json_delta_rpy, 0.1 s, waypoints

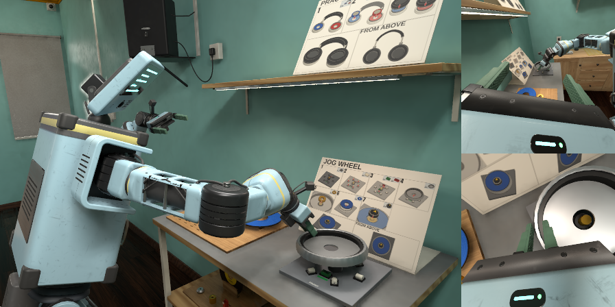R 543 -475 95, 58 -14 -80, -23 -97 1, 19. L 409 103 418, 19 -98 -7, -92 -15 -36, 110. Base. Camera -220 -1069 538, 60 78 -19, 78 -62 -5

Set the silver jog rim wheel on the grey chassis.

{"right": {"position": {"x": -0.3, "y": -13.3, "z": -6.9}, "rotation": {"roll": -0.3, "pitch": -0.2, "yaw": -1.4}, "grip": 0.00}, "left": {"position": {"x": -0.1, "y": -0.1, "z": -0.3}, "rotation": {"roll": 0.1, "pitch": 0.1, "yaw": 0.1}}, "base": {"forward": 0.0, "left": -0.1, "turn_left": 0.0}}
